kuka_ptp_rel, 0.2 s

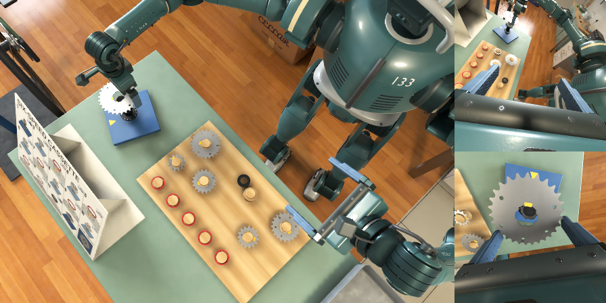R joints 63 75 -56 76 -99 96 8, 440 -548 170, -1 0 -100, -16 -99 0, 108. L joints 84 28 -45 84 -56 91 -20, 443 33 449, -26 -81 -53, -95 11 30, 110. Torso joints 428. Base. Camera 665 -16 1084, -27 -18 -95, -61 80 2

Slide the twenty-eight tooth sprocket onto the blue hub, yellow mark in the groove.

R: PTP_REL {A1 -0.17, A2 -0.45, A3 -0.17, A4 -1.61, A5 -0.21, A6 -0.20, A7 -0.41}
R: GRIP(97.0)
